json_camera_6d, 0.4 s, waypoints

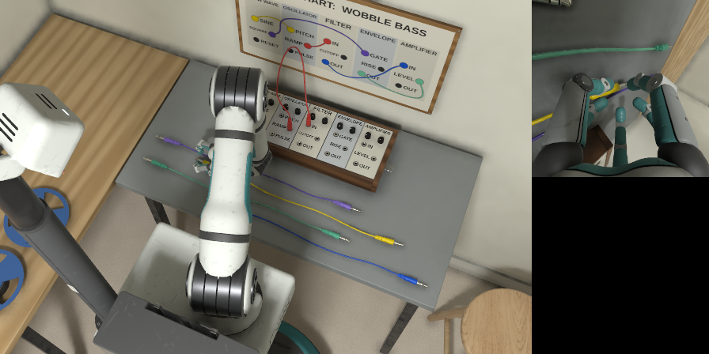R -164 -51 1755, -54 -2 84, -12 -99 -11, 42, tips 0 -29 147, 28 -9 146, 17 24 147, -17 24 147, -27 -9 147. Base. Camera 2347, -3 -48 -88
{"arm": {"position": [-0.164, -0.051, 1.755], "rotation": [-0.831, 0.163, -0.532, -0.124, -0.986, -0.108], "gripper": 0.042, "thumb": [0.000, -0.029, 0.147], "index": [0.028, -0.009, 0.146], "middle": [0.017, 0.024, 0.147], "ring": [-0.017, 0.024, 0.147], "little": [-0.027, -0.009, 0.147]}, "base": [0.000, 0.000, 0.000]}

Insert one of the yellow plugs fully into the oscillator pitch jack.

{"arm": {"position": [-0.164, -0.049, 1.760], "rotation": [-0.832, 0.164, -0.530, -0.125, -0.986, -0.109], "gripper": 0.041, "thumb": [0.000, -0.029, 0.147], "index": [0.028, -0.009, 0.146], "middle": [0.017, 0.024, 0.146], "ring": [-0.016, 0.023, 0.147], "little": [-0.026, -0.009, 0.147]}, "base": [0.000, 0.000, 0.000]}
